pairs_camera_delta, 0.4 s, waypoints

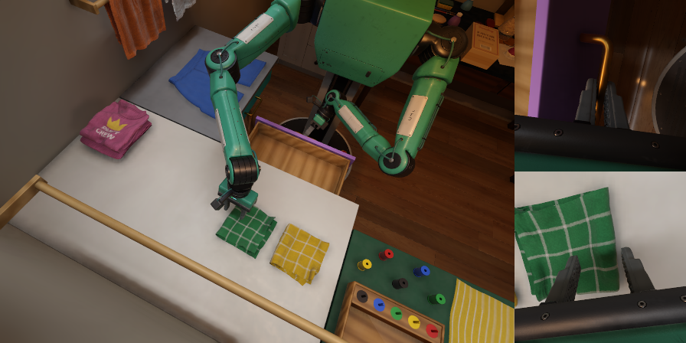R -73 128 856, -16 63 76, -87 -46 20, 50. L 218 -162 1219, -57 69 44, 28 -34 90, 10. Base. Camera 1664, 9 -49 -87

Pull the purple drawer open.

R: position x=+0 y=-1 z=+0 rotation rx=+0.2 ry=+0.2 rz=-0.4 | L: position x=+6 y=-13 z=+8 rotation rx=+0.6 ry=+0.5 rz=+0.4 grip=-9 | base forward=+0 left=+0 turn_left=+0.0
